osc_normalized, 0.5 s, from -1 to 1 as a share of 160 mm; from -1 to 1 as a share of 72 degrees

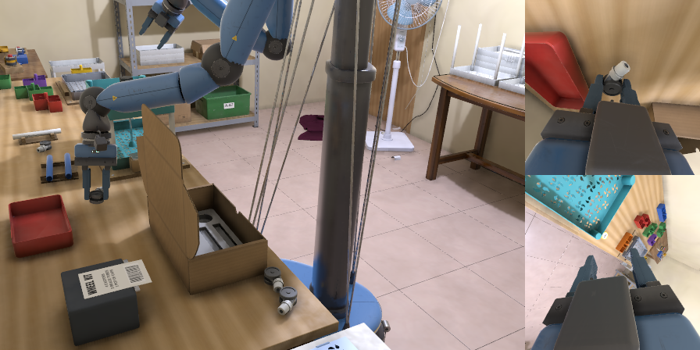R 470 -308 336, 57 -31 -76, 78 -8 62, 60. L 532 256 54, 3 29 -96, -98 -18 -9, 33. Base. Camera 175 1362 617, -4 -91 -42, -100 4 2

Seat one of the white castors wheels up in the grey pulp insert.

[0.000, 0.000, 0.000, 0.000, 0.000, 0.000, -0.28, -0.165, -0.068, 0.011, -0.008, 0.010, 0.509, 0.49, 0.000, 0.000, 0.000]
